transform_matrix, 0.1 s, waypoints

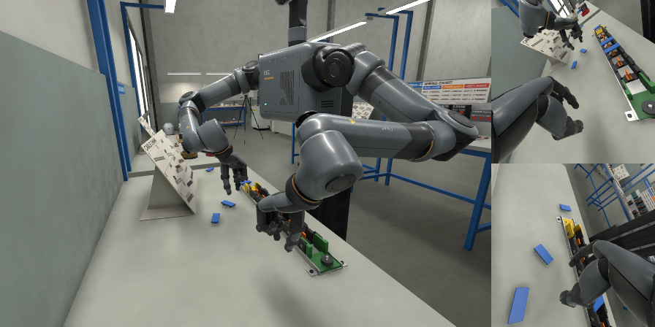R 311 -9 98, 3 23 -97, -86 -48 -14, 33, tips 17 12 123, 27 80 125, 6 44 75, -13 41 66. L 386 353 120, 1 -4 -100, -16 99 -4, 12, tips 17 -26 123, 25 -66 125, 6 -44 75, -13 -40 67. Base. Camera 657 702 410, -47 -84 -27, -87 49 -3
right matrix: 0.504 -0.863 0.028 0.311 -0.843 -0.485 0.232 -0.009 -0.187 -0.141 -0.972 0.098; gripper: 0.033; thumb: 0.017 0.012 0.123; index: 0.027 0.080 0.125; middle: 0.006 0.044 0.075; ring: -0.013 0.041 0.066
left matrix: -0.987 -0.157 0.011 0.386 -0.158 0.987 -0.038 0.353 -0.005 -0.039 -0.999 0.120; gripper: 0.012; thumb: 0.017 -0.026 0.123; index: 0.025 -0.066 0.125; middle: 0.006 -0.044 0.075; ring: -0.013 -0.040 0.067
base: 0.000 0.000 0.000

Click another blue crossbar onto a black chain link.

right matrix: 0.133 -0.991 0.010 0.305 -0.991 -0.133 0.007 -0.076 -0.005 -0.011 -1.000 0.070; index: 0.026 0.080 0.125; middle: 0.006 0.044 0.074
left matrix: -0.988 -0.152 0.012 0.385 -0.152 0.988 -0.036 0.353 -0.006 -0.038 -0.999 0.120; middle: 0.006 -0.043 0.075; ring: -0.013 -0.040 0.066
